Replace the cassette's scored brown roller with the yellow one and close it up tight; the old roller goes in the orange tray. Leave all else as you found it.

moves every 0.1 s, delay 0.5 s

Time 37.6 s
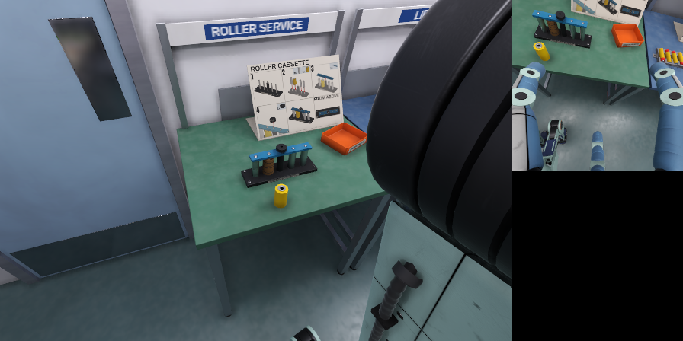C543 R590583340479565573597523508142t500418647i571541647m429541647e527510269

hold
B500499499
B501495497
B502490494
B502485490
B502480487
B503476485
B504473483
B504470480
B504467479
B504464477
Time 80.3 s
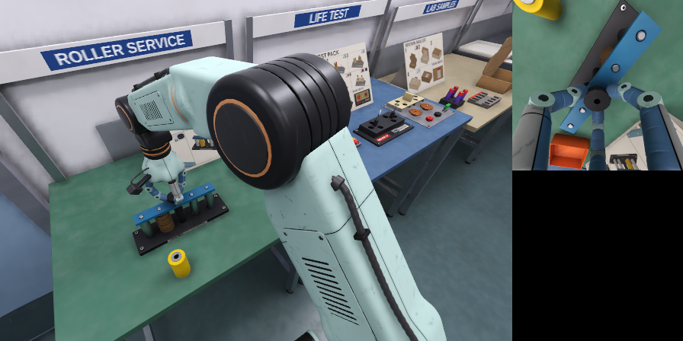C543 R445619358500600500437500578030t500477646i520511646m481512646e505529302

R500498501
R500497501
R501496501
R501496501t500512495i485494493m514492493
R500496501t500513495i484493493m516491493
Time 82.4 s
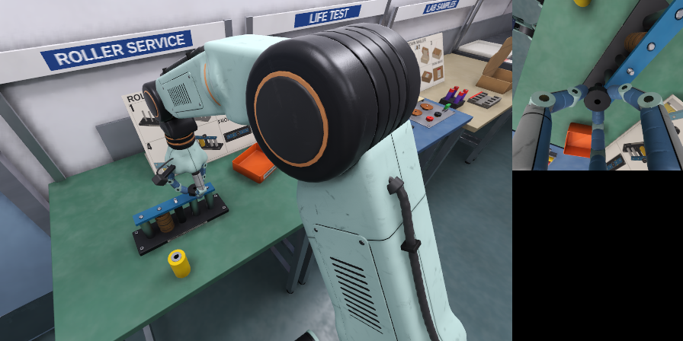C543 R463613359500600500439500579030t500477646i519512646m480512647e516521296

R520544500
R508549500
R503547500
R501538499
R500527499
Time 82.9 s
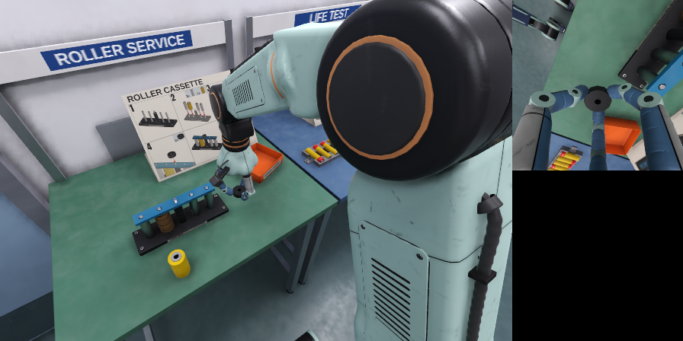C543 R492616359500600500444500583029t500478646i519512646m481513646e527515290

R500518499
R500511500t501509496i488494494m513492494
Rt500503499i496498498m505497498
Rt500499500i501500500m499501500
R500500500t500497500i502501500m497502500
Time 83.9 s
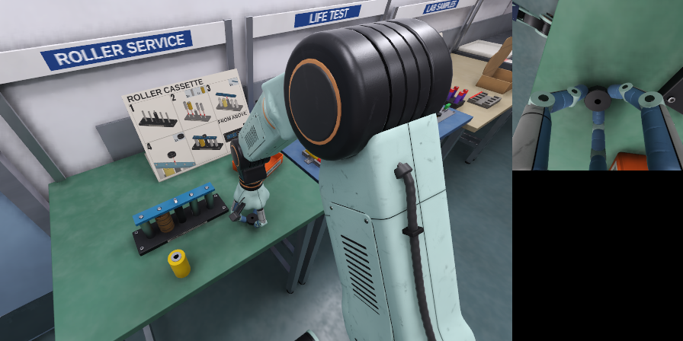C543 R497646359501600500444501583033t500476646i521512646m480514647e522522303

Rm500499500
hold
hold
R500491500t500488500i511506500m489506500
R499480500t500486500i512507500m488507500
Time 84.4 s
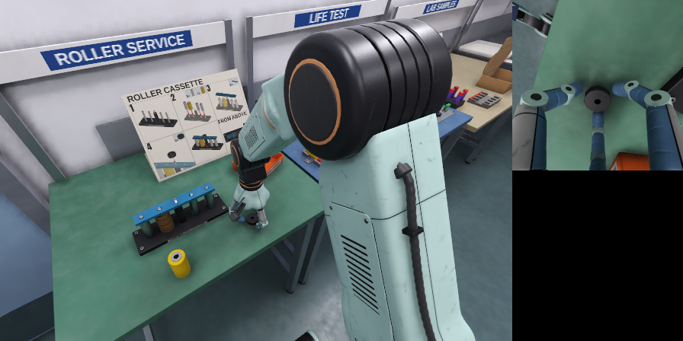C543 R497646359501600500444501583046t500469646i527516646m473516647e522522303

R500466501
R500455501t500496500
R497448500
R492449500
R478459501500500500500
R463472502
R453487503
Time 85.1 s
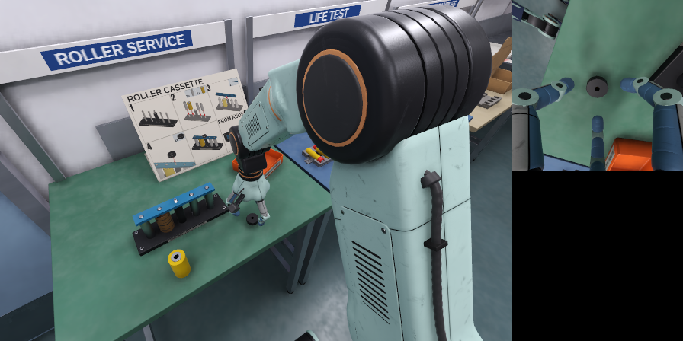C543 R497632359500600500444500583072t500456646i538522646m462522647e526518296

R448497503
R447500502
R447500502
R446501502
R448503503
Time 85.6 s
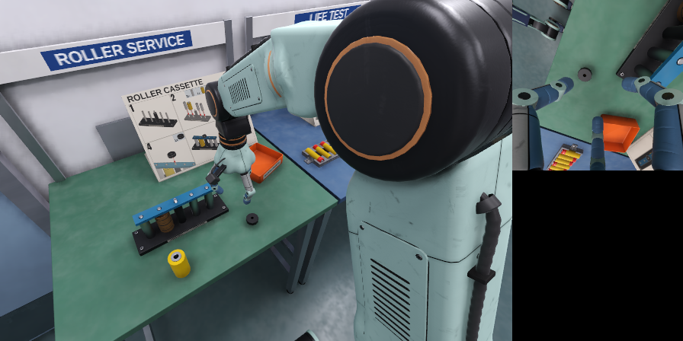C543 R486613360501600500444500583073t500456646i539522646m462522647e526515291

R453508502
R461515502
R478520501
R493521501
R500518500
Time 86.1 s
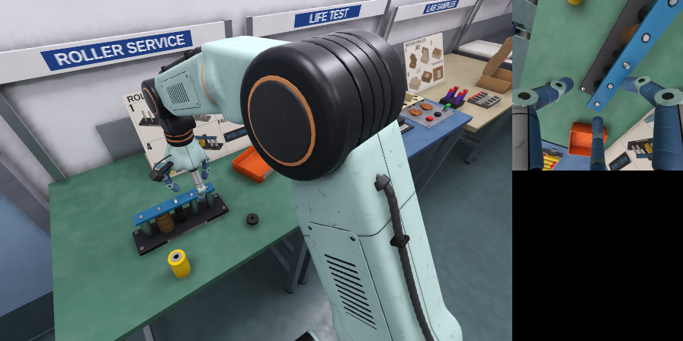C543 R457613361501600500444501583073t500456646i539522646m462522647e513523299

R501514500
R500507500
R500502500
hold
hold
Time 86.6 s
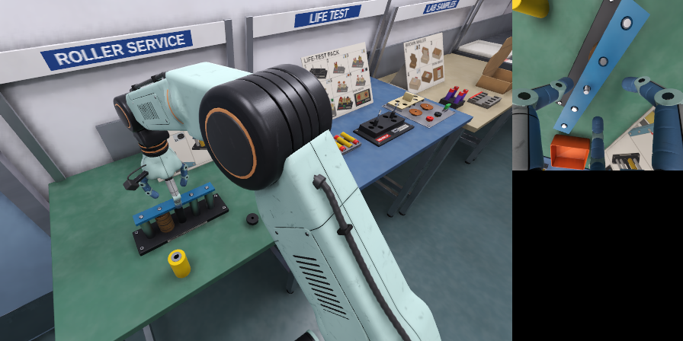C543 R443622362501600500445501583073t500456646i539522646m462522647e502532305

Rt500505500i496498500m504497500
hold
Rt500505500i496498500m504497500
Rt500500501i496498500m505497500
Rt500499500i496497500m505498500
Ri496497500m505498500
Ri496497500m505497500
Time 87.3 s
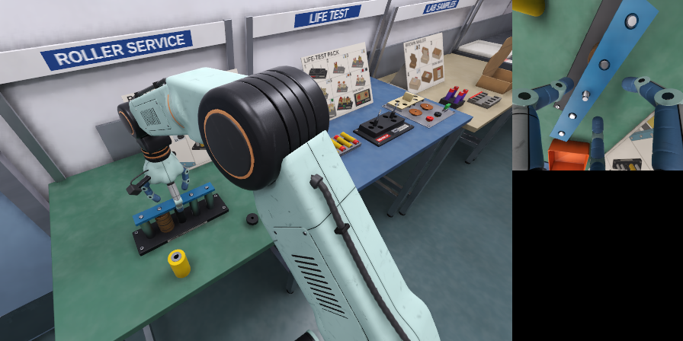C543 R443624362500600500444500583069t500458646i537522646m463521647e502533305

Ri496498500m505497500
Ri496498500m505497500
Ri496498500m505497500
Ri496498500m505497500
Ri496498500m505497500
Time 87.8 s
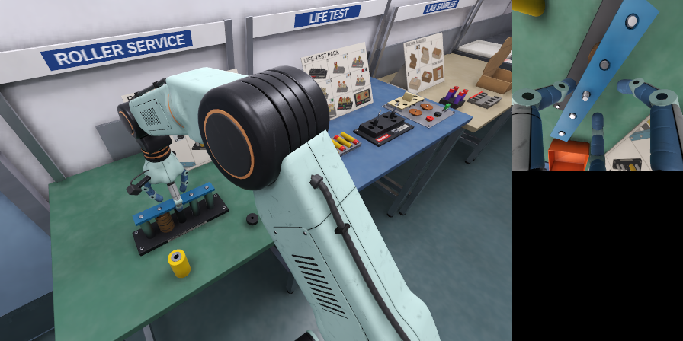C543 R443624362500600500444500583060t500459647i532518646m469518647e502533305

Ri496498500m505497500
Ri496498500m505497500
Ri496498500m505497500
Ri496498500m505497500
Ri496498500m505497500
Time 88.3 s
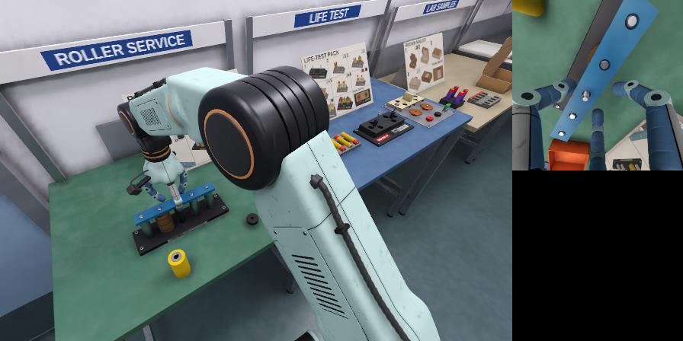C543 R443624362500600500444500583050t500459647i526515646m477514647e502533305

Ri496498500m505497500
Ri496497500m505497499
Ri496497500m505497499
Ri496497500m505497500
Ri496498500
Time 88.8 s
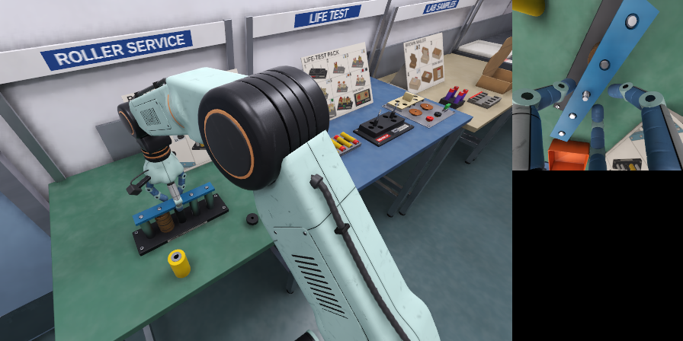C543 R443624362500600500444500583039t500459647i520512646m485509647e502533305

Ri496498500m499500500
Ri496498500
Ri496497500
Ri495497500
Ri495497500
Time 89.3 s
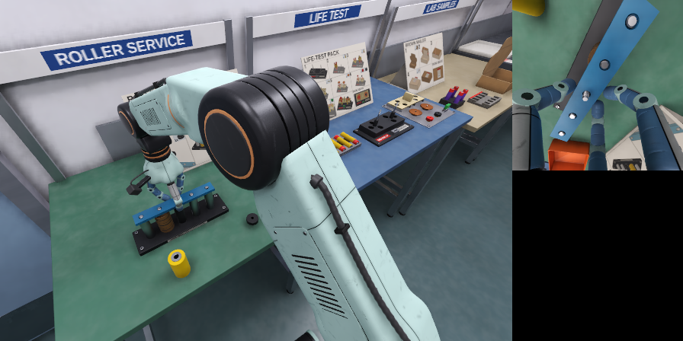C543 R443624362500600500444500583029t500459647i514508647m491506647e502533305

Ri495497500
Rt500502500i497498498m503498499
Rt500507499i493495495m508495496
Rt500511497i489493491m513493492
Rt500512497i488492491m513493492
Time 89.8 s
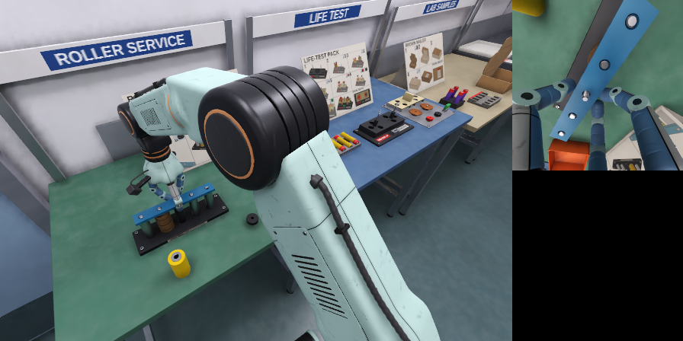C543 R443624362500600500444500583026t500459647i509505647m490506647e502533305

Rt500512497i488492492
Rm512493493
hold
hold
R500497500
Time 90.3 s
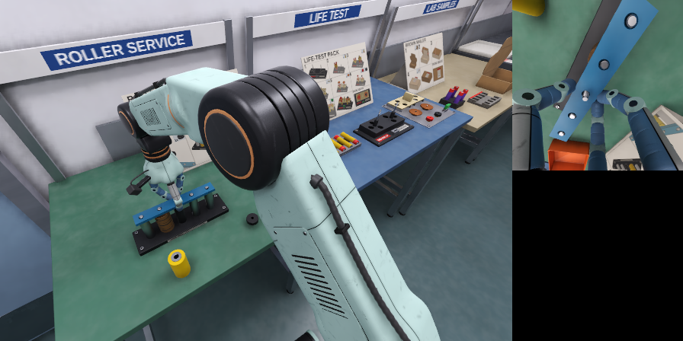C543 R443624362500600500444500583020t500460646i505504646m493504646e502533305

R500495500
R500493500
R500492500
R500486500
R500481500
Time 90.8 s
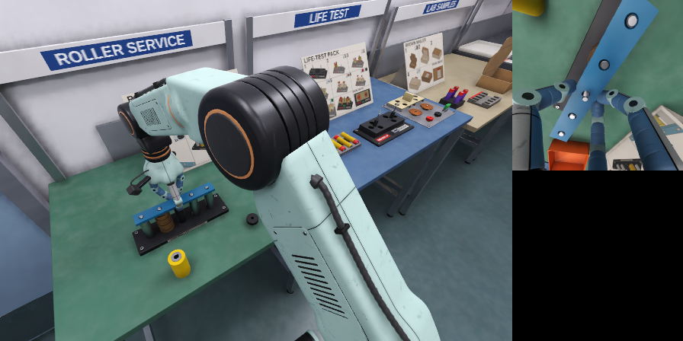C543 R443625362500600500444500583020t500460646i505504646m494504645e502533305

R500482500
R500487500
hold
R500497500
hold
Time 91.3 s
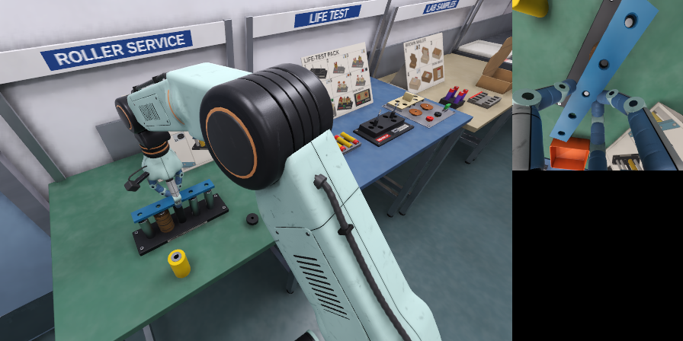C543 R443620362500600500444500583020t500460646i505504646m494504645e503532304

hold
R508500498500500499500
R518500496501500498500
R531499493501500498500
R542499490502500497500
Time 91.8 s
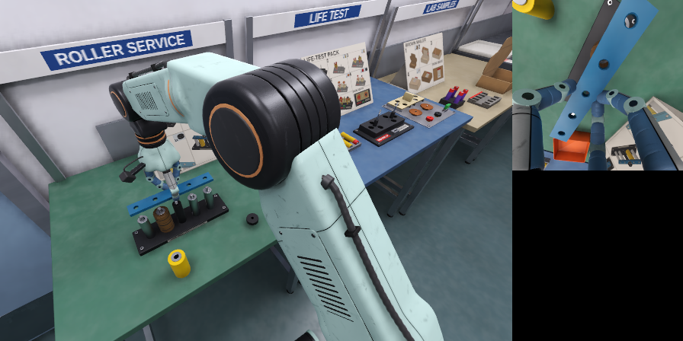C543 R443614362500600500444500583020t500460646i505504646m494504645e504531303

R548499488502501496500
R548500488502501496500
R547506489502500496500
R544515490502500496500
R530529493
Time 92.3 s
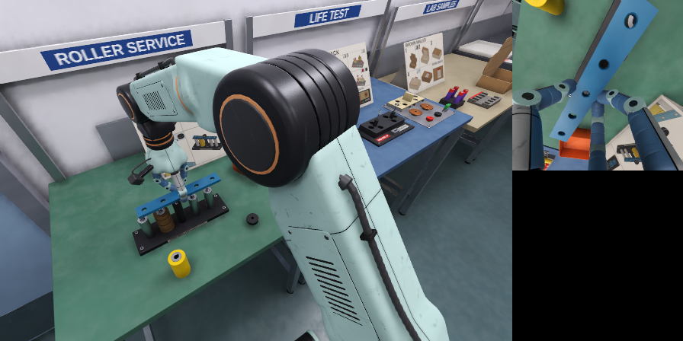C543 R451615360502600501444500583020t500460646i505504646m494504645e508527301

R516541496
R506546499
R501543500
R500533499
R500524499
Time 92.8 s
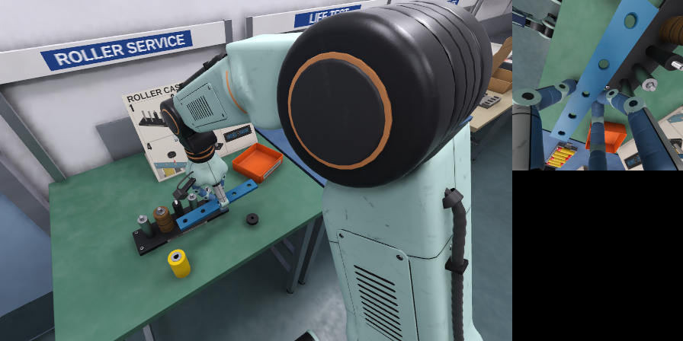C543 R478619354508599506445500584020t500460646i505504646m494504645e521517291

R500515500
R500510500t500509498i491494494m509495495
R500505500t500503499i497498498m503498498
Rt500499500i501501500m499500500
R500500500t500497500i503501500m497501500
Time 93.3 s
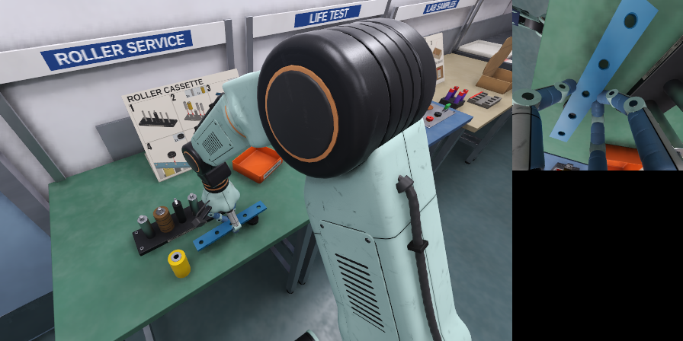C543 R480641353509599506445501584020t500460646i505504646m494504645e515522299

Rt500495500i504502500m496502500
Rt500483500i524513500m476514500
Ri530517501m471517501
Rt500493500i525514500
Rt500503500
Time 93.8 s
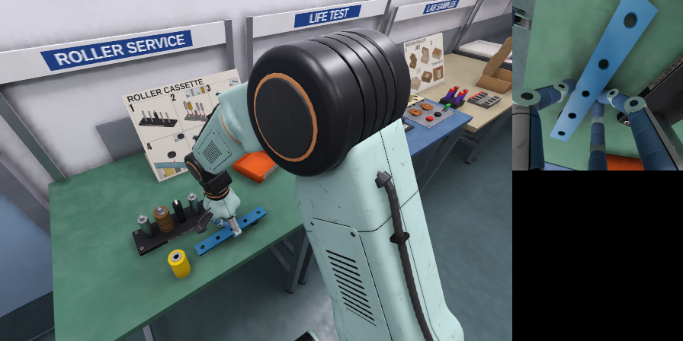C543 R480645353509599506445500584023t500459646i506505646m492505646e514523300

Rt500508500
Rt500509500
Rt500509500
hold
Rt500503500
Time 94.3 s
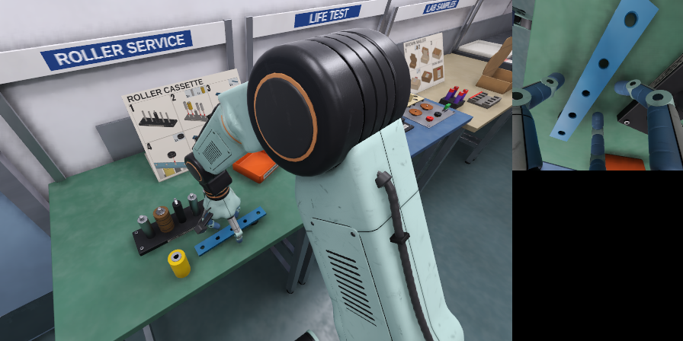C543 R480645353509599506445500584073t500443646i533519647m467519647e514523300

hold
hold
R500490500
R500479500
R500464500499500501500
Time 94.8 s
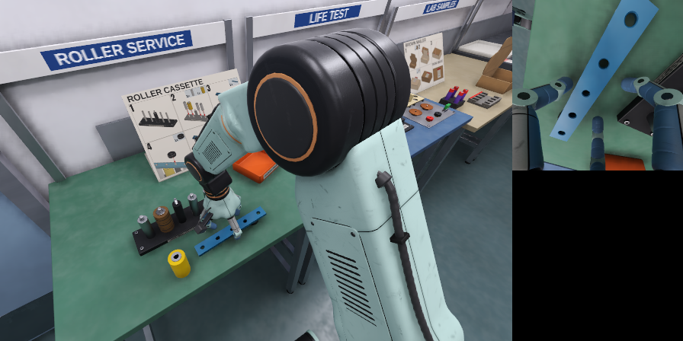C543 R480645353509599506445500584072t500456646i538522646m462522647e514523300

R499452500498500502500t500506500i496498500m504497500
R494448500498500502500t500510500
R486452500499500502500t500505500i496497500m504497500
R470466500499500502500t500505500i496497500m504498500
R455480499498500502500i496497500m505498500
R447493499498500502500t500501500i499500500m501500500
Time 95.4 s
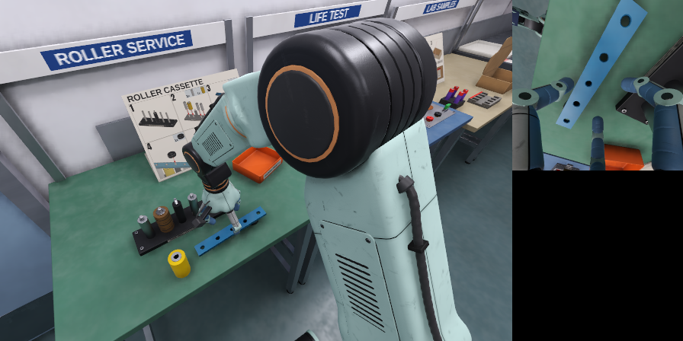C543 R480636353509599505445500584072t500456646i538522646m462522647e518520296

R445499498498500502500t500504499i495497499m505497499
R446501498499500502500t500501500i498499500m502499500
R447503498499500502500t500504499i495497499m506496499
R457514498499500502500t500498500i500500501m500500501
R468526499499500502500m499500500
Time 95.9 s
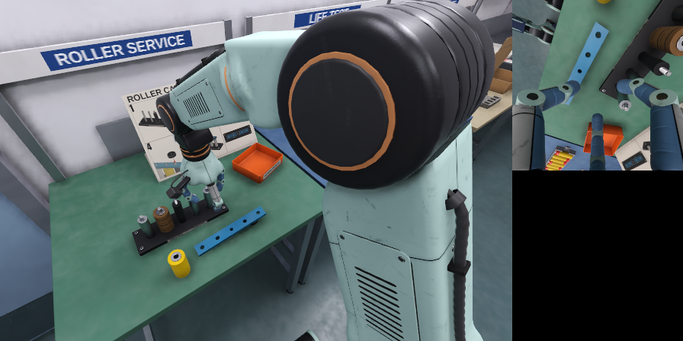C543 R465614353504600502445500584055t500466647i532518646m469518647e516520294

R484529500500500502500
R495527500
R501521499
R501515500
R500508500
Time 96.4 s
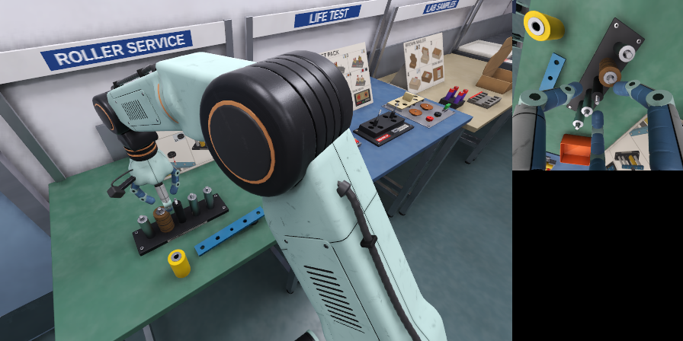C543 R439618351502600500445501583049t500468646i528516646m472516647e501530300

R500503500
hold
Rt500504500i495497499m504498500
hold
Ri495497500
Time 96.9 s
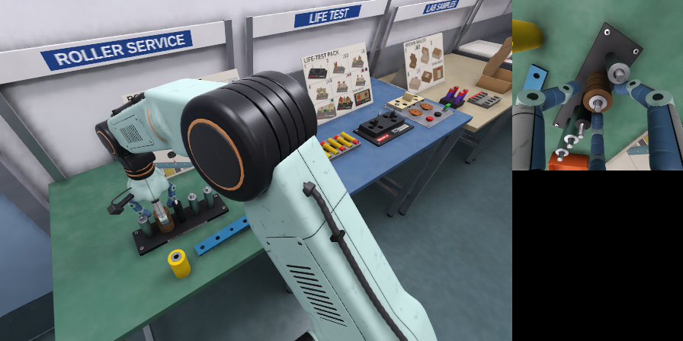C543 R436629352500600500445500583052t500466646i529517647m471517646e498533302

Rt500504500i496498500m504498500
Ri496498500m504498500
Rt500504500i496498500m504498500
Rt500504500i496498500m504498500
Rt500504501i501500500m499500500
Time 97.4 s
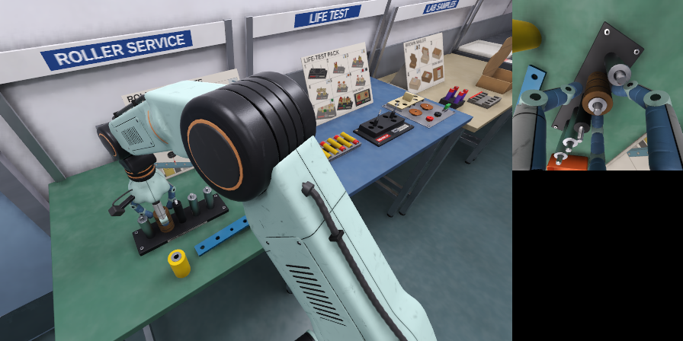C543 R436630351500600500445500583044t500469646i525515646m474515646e499533302

Rt500501500i497498499m503498499
Rt500505498i490494496m509495496
Rt500509496i484491493m515491494
Rt500511495i484491492m516491493
hold
Ri485492493m515492493
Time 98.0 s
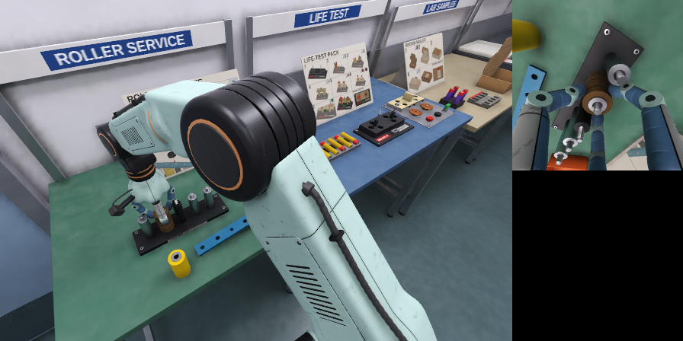C543 R436630351500600500445500583037t500475647i523513647m476514647e499533302

hold
hold
R500491500
R500481500
R500467500
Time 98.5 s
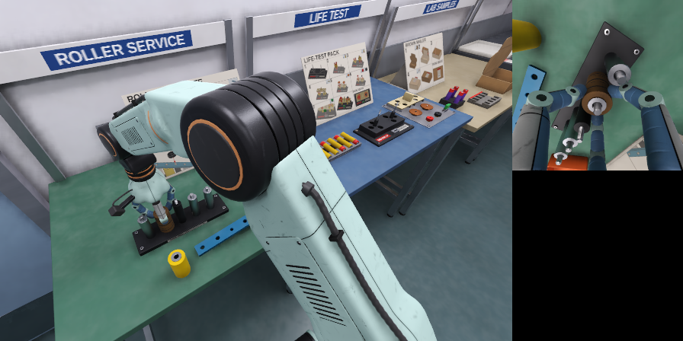C543 R436630351500600500445500583033t500475646i521512646m478512646e499533302

R500456500
R501448501
R504449504
R516464516
R529481530
R537493537
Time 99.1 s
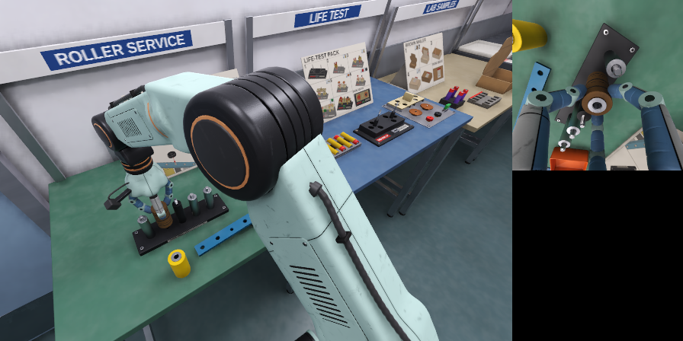C543 R436619351500600500445500583033t500475646i521512646m478512646e501530300

R540498539
R540500539
R538500538
R540500539
R540500539
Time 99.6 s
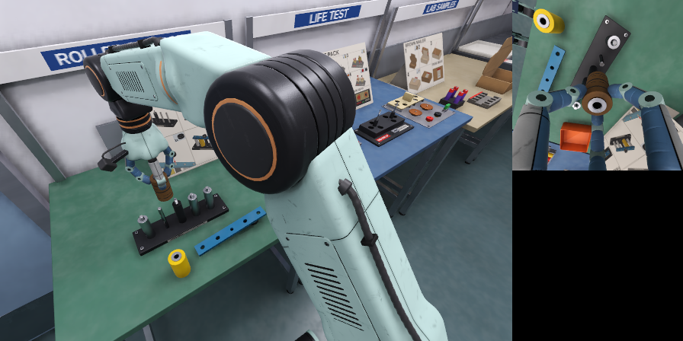C543 R445600360500600500445500583033t500475646i521512646m478512646e508527301

R539501539
R539504539
R538510538
R537515537
R536520535
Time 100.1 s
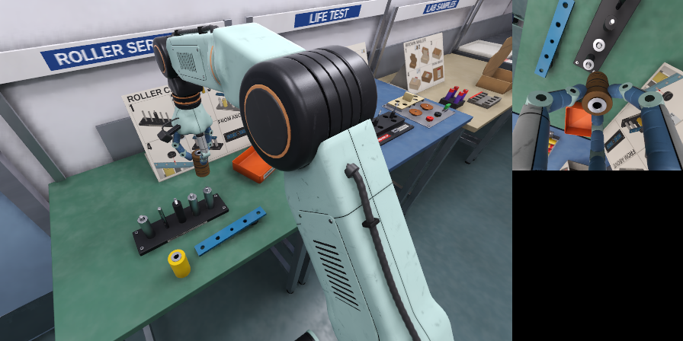C543 R465600379500600500445500583033t500475646i521512646m478512646e513529308

R534525533
R531528530
R527526526
R519519519m516493493
R512512511
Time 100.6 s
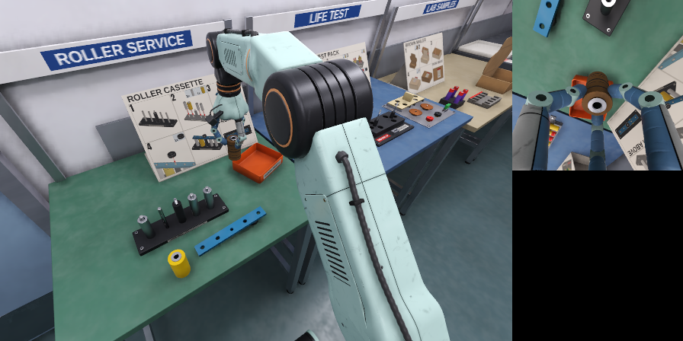C543 R485604400500600500445500583033t500475646i521512646m478512646e518536320

R505505505
hold
hold
hold
hold
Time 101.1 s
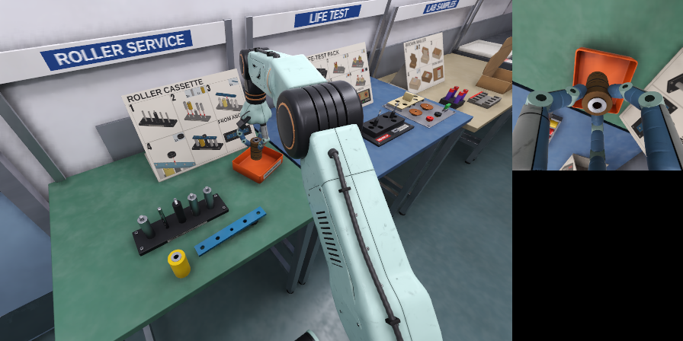C543 R501618416500600500445500583033t500475646i521512646m478513646e523548332

R500506500
R500513500
R500521500
R500524499
R500521499
R500515500
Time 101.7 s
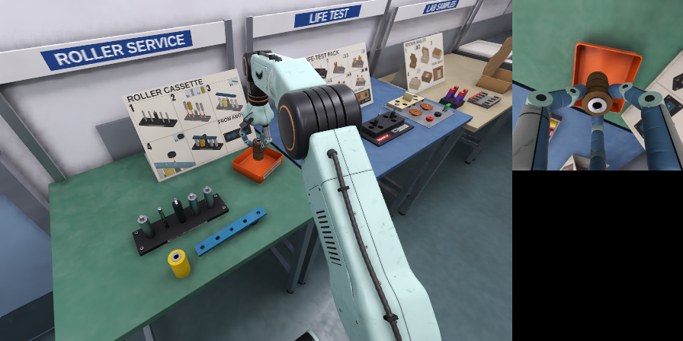C543 R502619416500600500445500583033t500475646i521512646m478513646e523548333

R500509500
R500507500t500508497i488494495m512494495
R500504500t500503499i496498499m504498499
Rt500499500i501500500m499501500
Rt500497500i503502500m497502500
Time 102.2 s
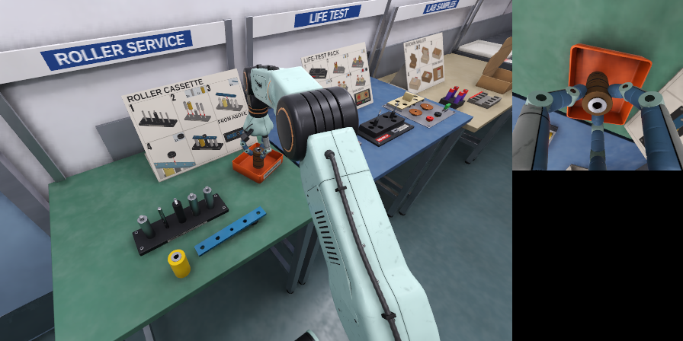C543 R502629416500600500445500583033t500475646i521512646m478513646e523550334

Rt500495500i504502500m496502500
Rt500492500i508505500m494504500
Rt500494500i506504500m495503500
hold
hold
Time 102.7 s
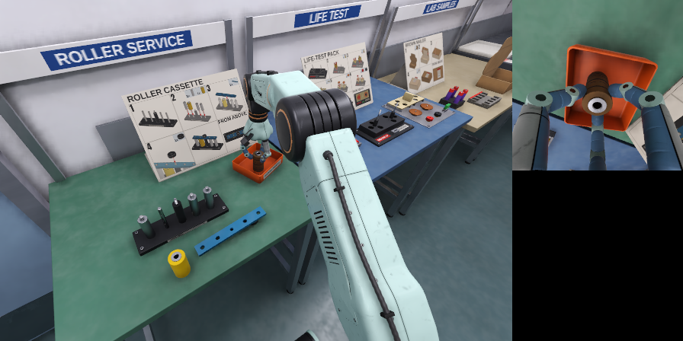C543 R502632416500600500445500583036t500474646i522512647m477513646e522551334

Rt500500501
hold
hold
hold
R500490500
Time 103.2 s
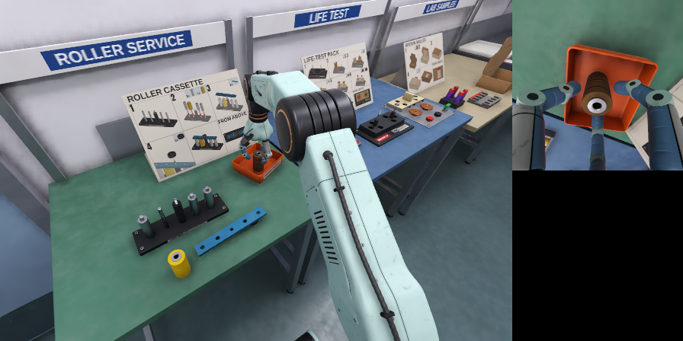C543 R502632416500600500445500583053t500466647i530517647m471517646e522551334

R499478499
R498464497
R496457492t500498500i501501500m498501500
R488467476
R479482460
R475493452499500500500i501500500
R475498451
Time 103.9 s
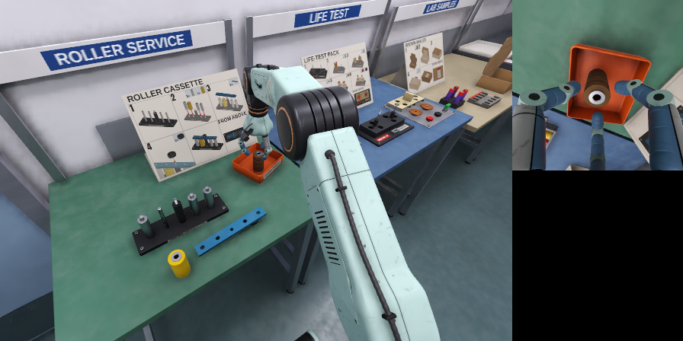C543 R502626416500600500445500583052t500466647i530517647m470517646e523549333

R475500452
R474500451
R474499451
R475499452
R475500452
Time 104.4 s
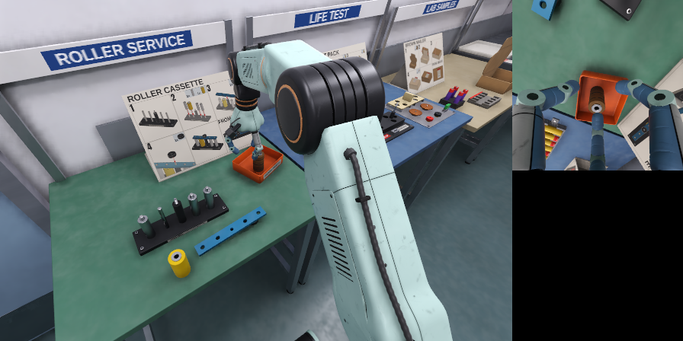C543 R493614398500600500445500583056t500464647i531518647m469518647e521535320

R475500452
R475500451
R475500451
R475499452
R474499451
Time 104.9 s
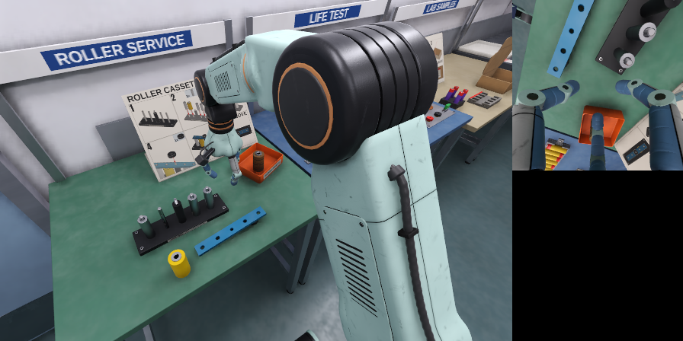C543 R477614369500600500445500583056t500464647i531518647m469518647e520521300

R474500452
R475502453
R477508456
R482515464
R489517479
